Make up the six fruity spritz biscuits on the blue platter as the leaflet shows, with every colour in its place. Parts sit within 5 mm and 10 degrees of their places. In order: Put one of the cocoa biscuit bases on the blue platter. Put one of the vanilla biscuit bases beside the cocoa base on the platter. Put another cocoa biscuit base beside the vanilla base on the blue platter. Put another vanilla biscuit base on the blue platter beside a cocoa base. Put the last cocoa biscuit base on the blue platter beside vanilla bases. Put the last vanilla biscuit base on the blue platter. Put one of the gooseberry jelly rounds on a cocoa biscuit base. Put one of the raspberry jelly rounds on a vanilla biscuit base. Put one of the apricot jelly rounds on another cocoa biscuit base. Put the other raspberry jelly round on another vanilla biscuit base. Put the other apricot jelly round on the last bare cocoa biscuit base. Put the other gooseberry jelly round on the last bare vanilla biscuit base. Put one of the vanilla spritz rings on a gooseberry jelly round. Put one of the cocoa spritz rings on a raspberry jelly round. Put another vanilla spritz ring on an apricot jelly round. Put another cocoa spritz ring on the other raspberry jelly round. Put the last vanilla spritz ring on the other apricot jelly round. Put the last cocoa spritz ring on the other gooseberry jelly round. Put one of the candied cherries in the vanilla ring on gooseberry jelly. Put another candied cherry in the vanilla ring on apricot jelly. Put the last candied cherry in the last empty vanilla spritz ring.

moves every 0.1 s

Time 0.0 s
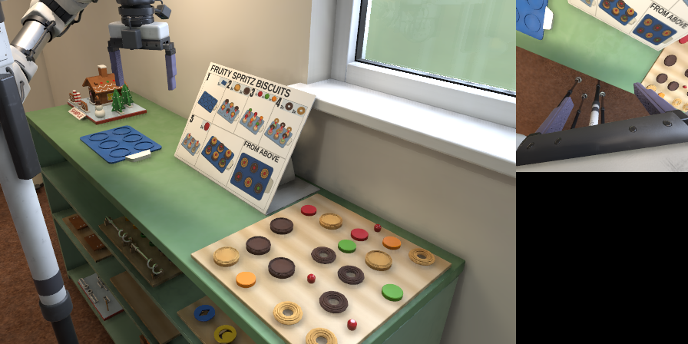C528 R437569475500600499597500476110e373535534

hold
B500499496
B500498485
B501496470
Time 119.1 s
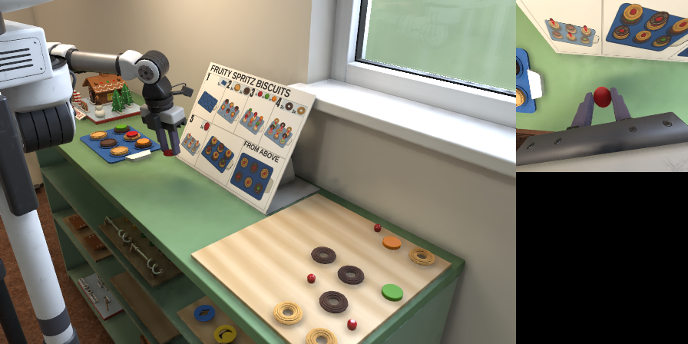C528 R438623510508599511584499446031e343563511

R458501537501493500500e463510469
R458501536501494500500e467508469
R458501536501494500500
R459501537502494500500
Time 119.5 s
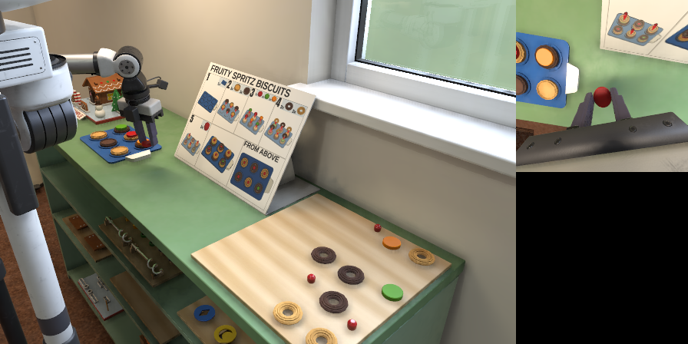C528 R420623526508599513589499454031e328567498

R459501537502494500500
R459500537502494500500
R459500537502494500500
R459500537502494499500
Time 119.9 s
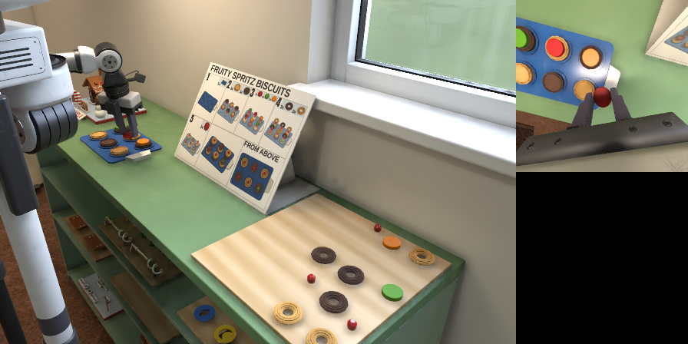C528 R402624542507598516592500462031e320568488

R459500537502494499500
R459499537503493500500e494505490
R459499538503493500500e497506495
R460500539503494500500
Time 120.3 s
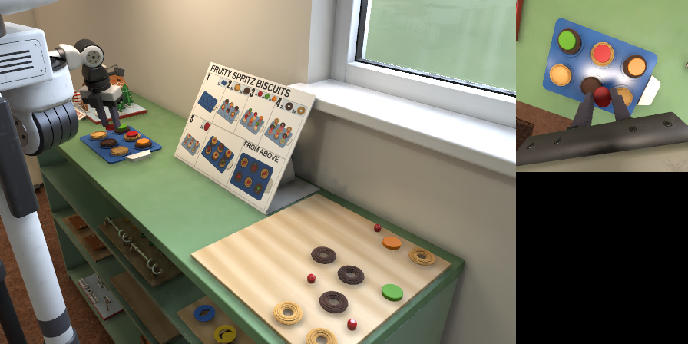C528 R385624559507598520596499471031e317570484

R462503538503495500500
R466507536502495500500
R474508531502496500500
R483508522
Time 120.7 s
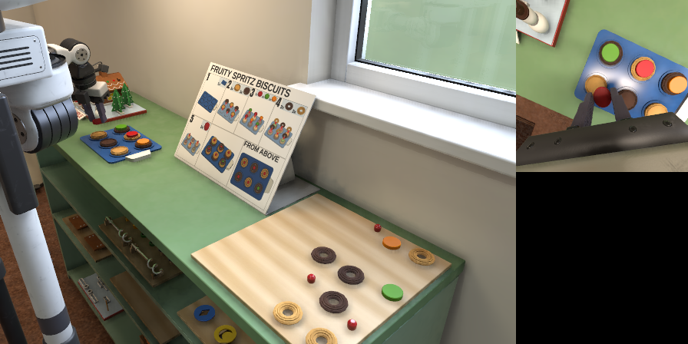C528 R370626574506597523597499478031e318572485

R492506512
R497502505
hold
hold
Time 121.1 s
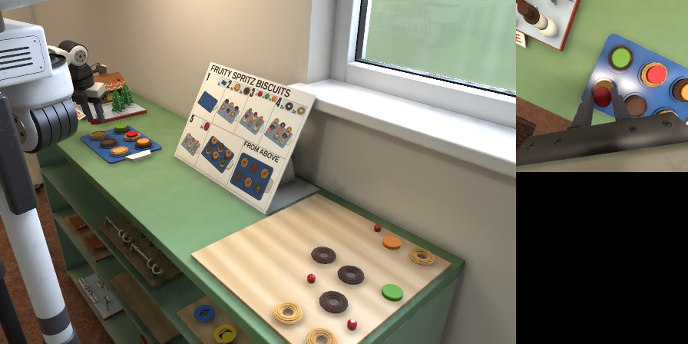C528 R368627578506597524598500478031e319573486

hold
R501511499
R501520498
R501521498
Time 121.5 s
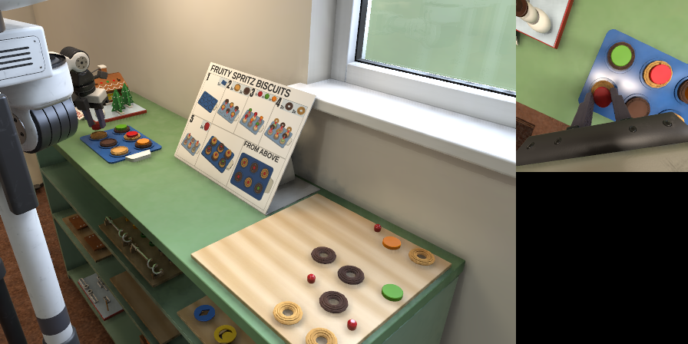C528 R368633577506597524598500478031e319575486

R500515499
R500511499
R500507500
hold
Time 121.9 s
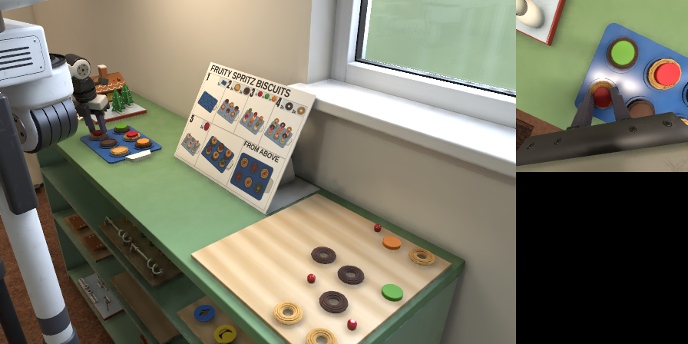C528 R368637577506597524598500478031e319577486

hold
R500500500
hold
R500500500500500500515
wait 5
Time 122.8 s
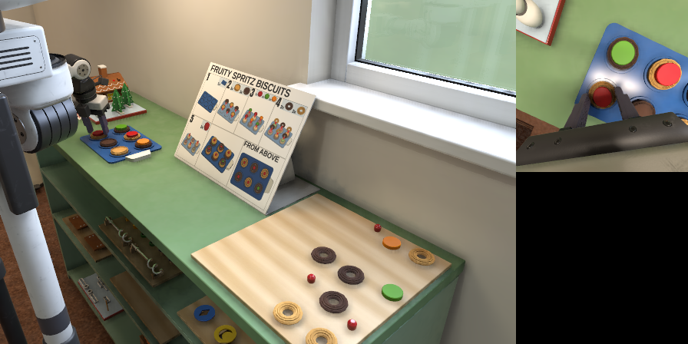C528 R368637577506597524598500478046e319577486

R500499500
R500491499
R501482497
R508475488499501500500e497489496
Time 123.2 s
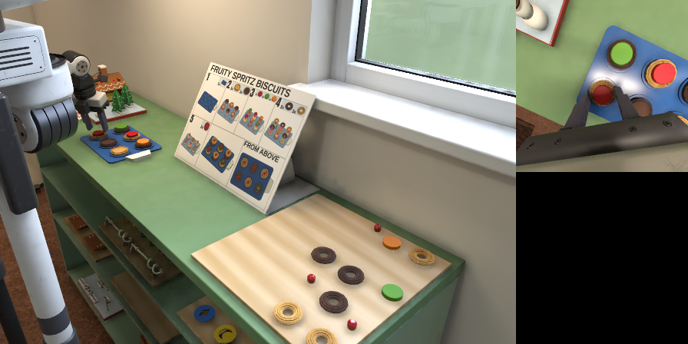C528 R369633576505597524598500478046e319575486

R517474477498503501500e497489495
R527479469498505501500
R536487463498506500500
R541494461497506500500
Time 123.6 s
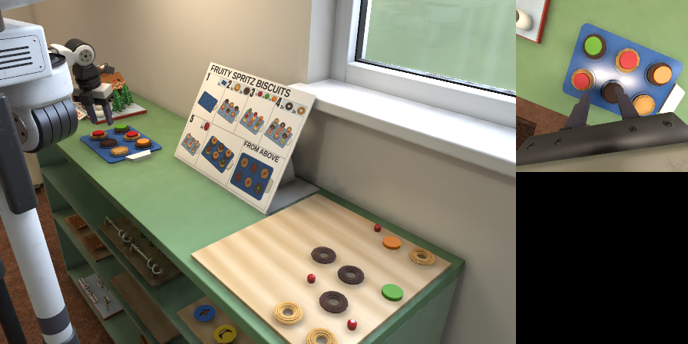C528 R379624564506598521596500472046e317571483

R542496462497506501500
R543497462497507501500
R543498462497507501500
R542499463497507500500
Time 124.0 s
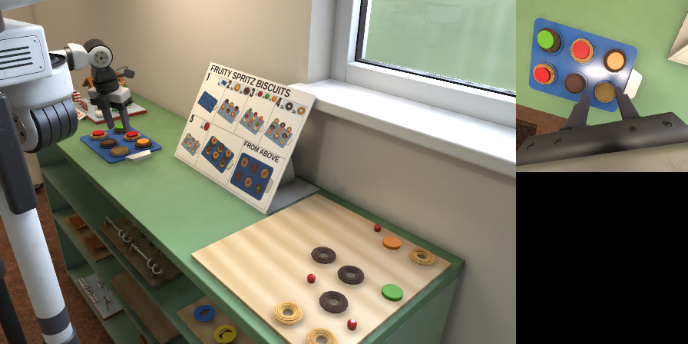C528 R397623547506598517593501463046e319568487

R542499463498507500500
R543498463498507500500
R543498464498507500500e519497524
R543499464499507500500e521499526
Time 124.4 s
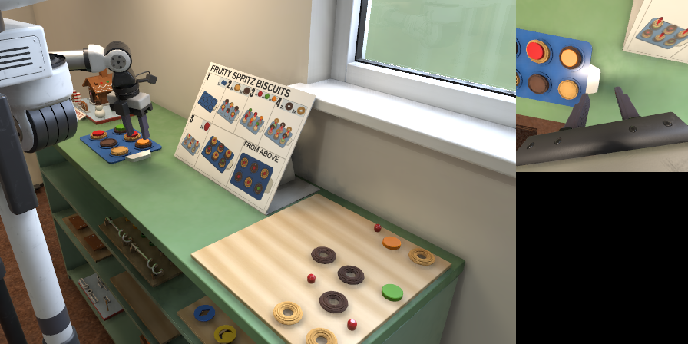C528 R415622531507599514588500453046e326565495

R543499463499507500500
R543498463499507500500
R543499463499507500500
R543499463500507500500
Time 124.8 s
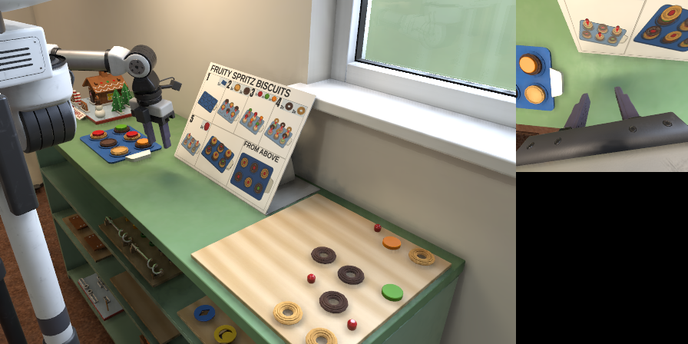C528 R433621515507599512583501445046e339563508

R542499463500507499500
R542498463500508499500
R543498464500508499500
R543499463500507499500
